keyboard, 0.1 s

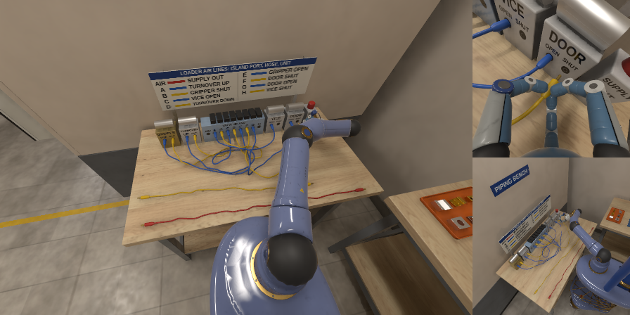R 347 648 715, -50 56 66, 84 15 52, 8, tips 0 -14 132, 7 4 128, -11 7 133. Base. Head -12 52. Camera 711, 0 79 62, 100 0 0

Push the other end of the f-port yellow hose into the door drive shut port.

> f1 w1 x8 index 2 1 1 middle -1 0 1
